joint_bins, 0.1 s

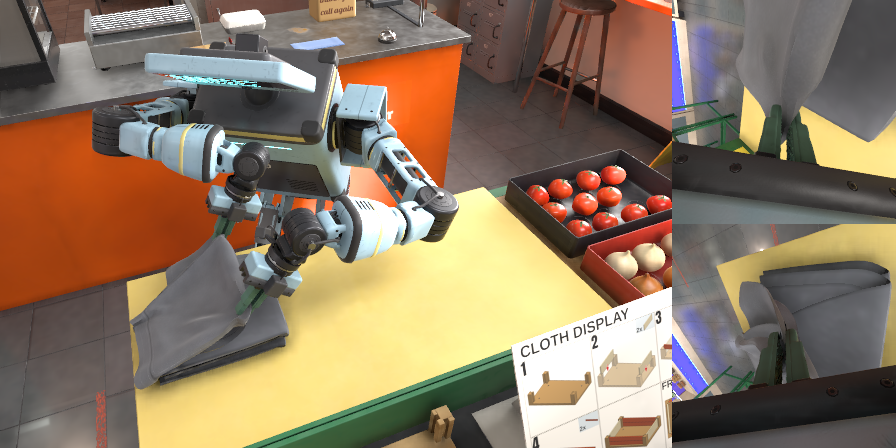R joints 144 3 -97 104 -84 106 63, 435 -16 943, 29 -40 -87, -50 71 -49, 6. L joints 112 42 -69 99 84 -63 -91, 619 120 935, 38 -53 -75, -43 62 -66, 8. Torso joints 323. Base. Camera 1216 482 1702, -74 -21 -64, -24 97 -3

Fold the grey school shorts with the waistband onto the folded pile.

126 123 126 127 127 128 132 13 125 132 128 131 128 129 127 10 128 128 128 128
